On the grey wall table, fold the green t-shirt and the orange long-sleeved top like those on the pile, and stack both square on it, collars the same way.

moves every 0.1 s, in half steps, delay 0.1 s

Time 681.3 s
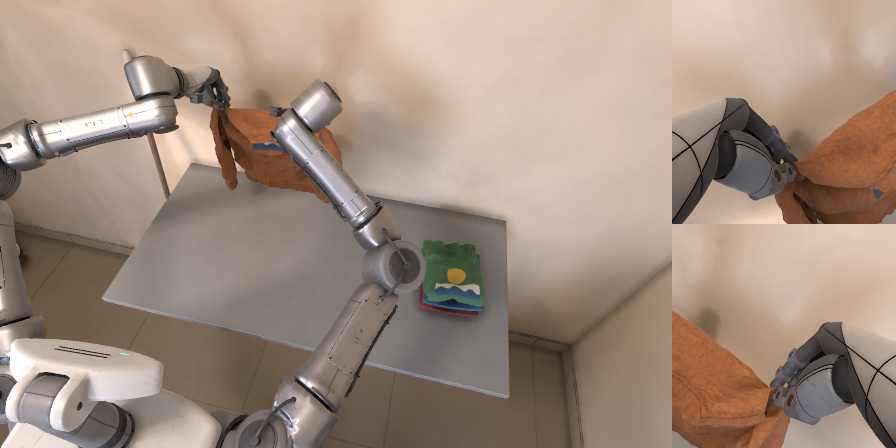C552 R489659452495596528512472595000t519552631i525563636m506560635r489555631e528672355 L429659466517596524468528409000t519449632i524436637m506441636r489446632e340633380

Rt503526485 Lt503472484
Rt503526486 Lt503472484
Rt503526486 Lt503472484
Rt503526485i496477490 Lt503472484
Rt503526485 Lt503472484
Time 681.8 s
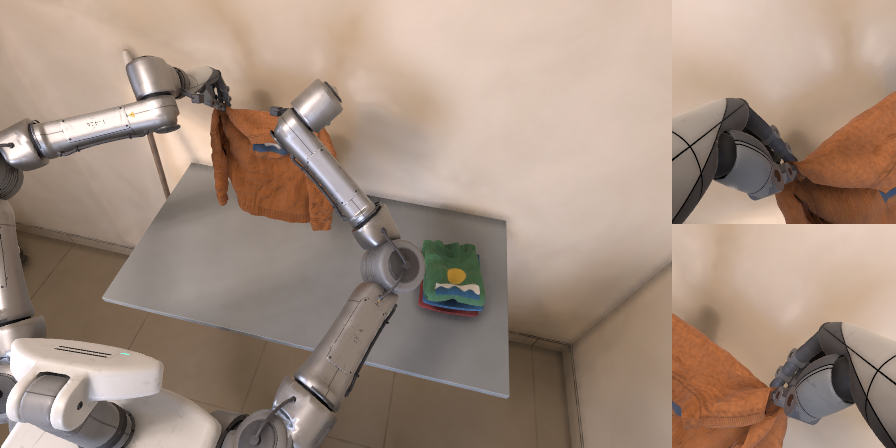C552 R489659453495596528512473595000t519552631i525563636m506560635r489555631e528672355 L429659467517596523468527409000t519449632i524436637m506441636r489446632e340633380

Rt503526485r500499500 Lt503472484
R502492504t503526485 L502492504t503472484
R508450535t503526485 L508450537t503472484
R513422555t503526485 L513422557t503472484
R501484512t503526485 L503486510t503472484
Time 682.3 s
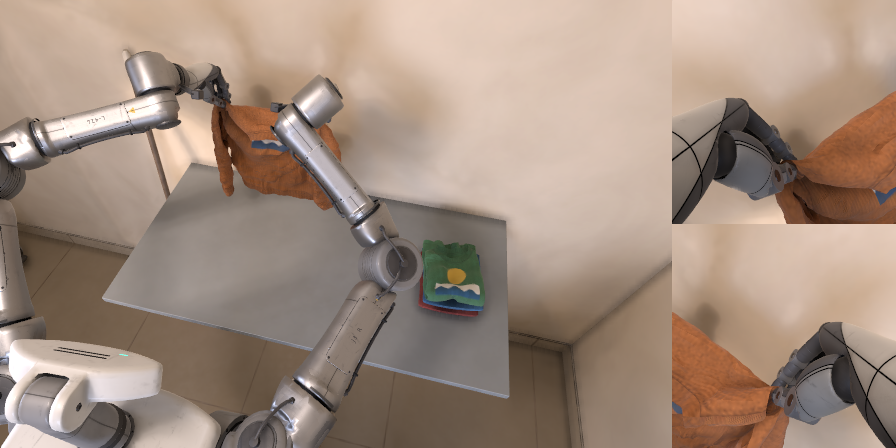C552 R491653458495596528512473596000t519552631i523563636m506559635r489554631e521665358 L430653472517596523468527409000t519449632i524436637m506441636r489446632e348633382

R485576447t503526485 L487578445t503472484e440512495
R479626409t503526485 L477626409t503472484e403520488
Rt503526485 L486572437t503472484
R503470512t503526485 L503470512t503472484
R516390573t503526485 L518392573t503472484
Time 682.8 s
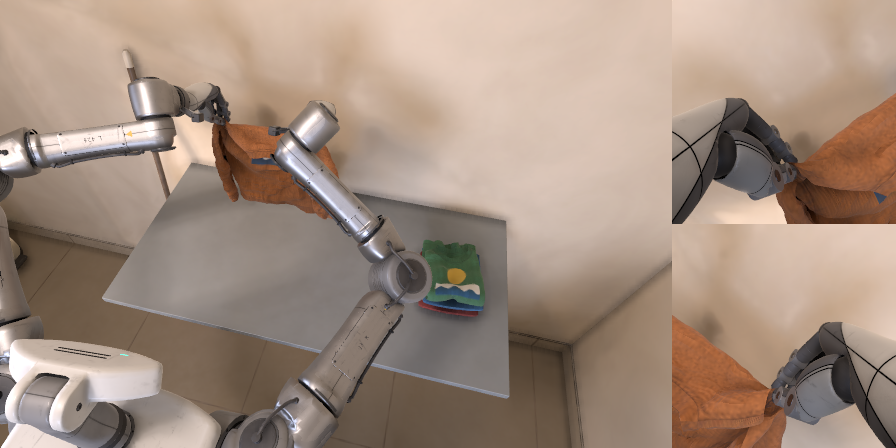C552 R488668448496596529512472595000t519552631i523563636m506559635r489554631e533680353 L428668462517596524468528409000t519449632i525436637m506441636r489446632e335635380

R517384579t503526485 L519386579t503472484
R503474516t503526485 L503474514t503472484e530496504
R487570443t503526485e559564477 L487572441t503472484e440508493
R480624403t503526485e593606459 L476624402t503472484e402522490
R486574437t503526485 L486574437t503472484
